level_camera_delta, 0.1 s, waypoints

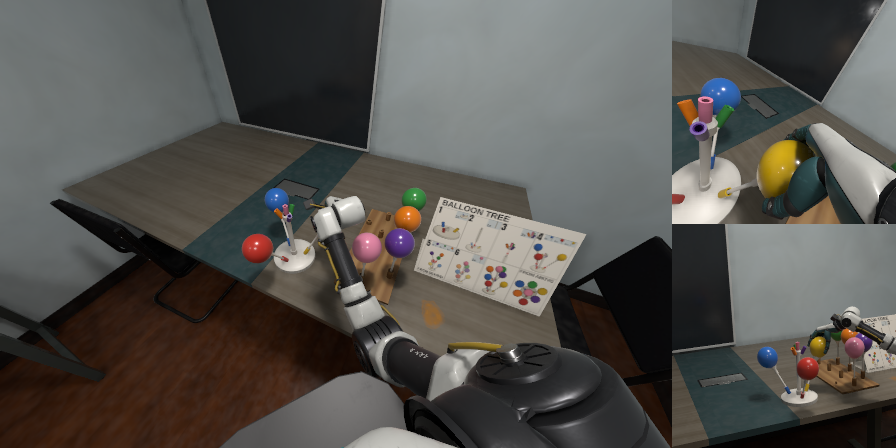R -33 533 577, -29 94 20, 3 -20 98, 80, tips 15 1 124, 21 97 126, 4 95 125, -12 94 122, -27 93 107. Base. Camera 750, 0 69 72, 100 0 0

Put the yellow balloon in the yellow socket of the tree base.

R496506500499499500485t500503500i500500500m500498500r500499500 B500500500
